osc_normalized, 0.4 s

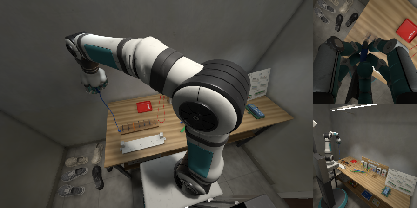R 507 360 502, 29 20 -94, -28 -92 -28, 18, tips 0 -22 145, 21 -6 147, 6 7 142, 12 -17 94, -13 -6 145. Base. Head -14 49. Camera 17 170 877, 64 -16 -75, -24 -97 0

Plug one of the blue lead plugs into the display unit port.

[0.000, 0.000, 0.000, 0.000, 0.000, 0.000, 0.95, 0.000, 0.000, 0.000, 0.000, 0.000, 0.000, 0.000, 0.000, 0.000, 0.000, 0.000, 0.000, 0.000, 0.000, 0.000, 0.000, 0.000, 0.000, 0.000, 0.000]
